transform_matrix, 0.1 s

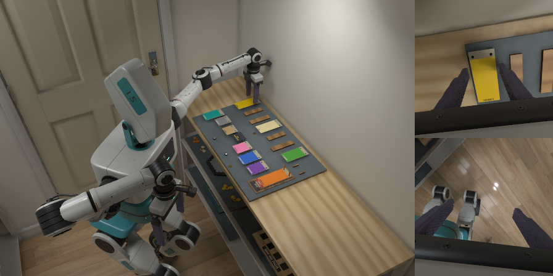R 297 -225 249, 0 0 -100, 0 -100 0, 128. L 252 789 51, 0 0 -100, 74 -67 0, 65. Base. Camera 726 -838 1308, -31 67 -68, 92 39 -3
right matrix: 1.000 0.000 0.001 0.297 0.000 -1.000 0.001 -0.225 0.001 -0.001 -1.000 0.249; gripper: 0.128
left matrix: 0.675 0.738 0.002 0.252 0.738 -0.675 -0.003 0.789 -0.001 0.003 -1.000 0.051; gripper: 0.065
base: 0.000 0.000 0.000

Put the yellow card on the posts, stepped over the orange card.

right matrix: 1.000 0.000 0.000 0.297 0.000 -1.000 0.000 -0.224 0.000 0.000 -1.000 0.249
left matrix: 0.674 0.739 0.002 0.252 0.739 -0.674 -0.001 0.789 0.001 0.002 -1.000 0.049
